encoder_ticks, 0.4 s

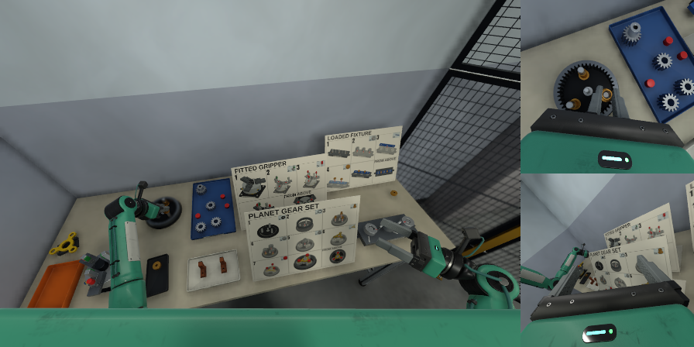R joints -30 18 36 124 -69 72 -47, 365 -342 329, 61 79 -10, 69 -58 -43, 110. L joints 9 9 25 88 31 -76 130, 591 432 89, 53 -22 -82, -40 -92 -1, 18. Torso joints 904. Base. Camera 133 -1 833, 67 0 -75, 0 -100 0
1704,2255,2462,3461,1268,2870,1515,110,2145,2151,2329,3052,2396,1181,3530,18,904,0,0,2048

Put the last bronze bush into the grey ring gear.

1704,2255,2462,3461,1268,2870,1515,110,2146,2149,2329,3040,2397,1194,3523,0,904,0,0,2048
